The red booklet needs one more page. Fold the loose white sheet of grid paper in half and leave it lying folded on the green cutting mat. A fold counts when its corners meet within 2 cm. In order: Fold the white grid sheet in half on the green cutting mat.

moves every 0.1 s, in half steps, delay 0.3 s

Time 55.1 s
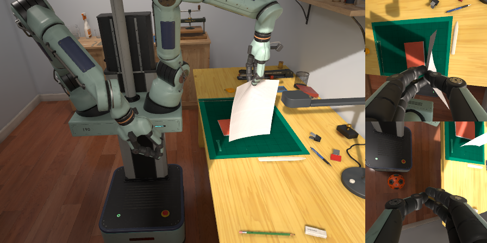C531 R473645433537591520593463494000t500494676i515507678m485507678e389532464 L574611508498598518510518402000t500507678i515493679m485493679e490520482

hold
hold
hold
hold
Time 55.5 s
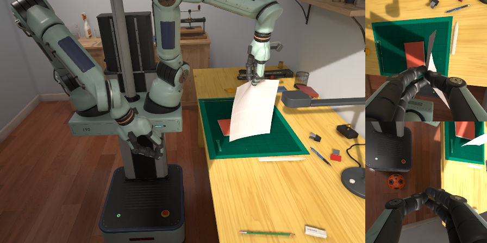C531 R473645433537591520593463494000t500494676i515507678m485507678e389532464 L574611508498598518510518402000t500507678i515493679m485493679e490520482

hold
hold
hold
hold
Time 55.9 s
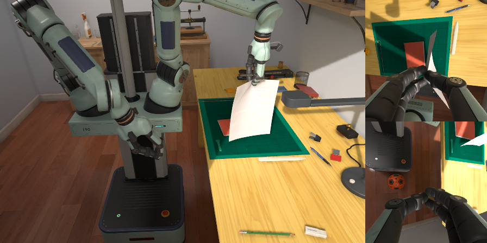C531 R473645433537591520593463494000t500494676i515507678m485507678e389532464 L574611508498598518510518402000t500507678i515493679m485493679e490520482

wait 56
L500496500493508499500
L500494497487518499500
L498492499483526501500
L500492497483532501500
L501492498485536502500
L500492500486538504500
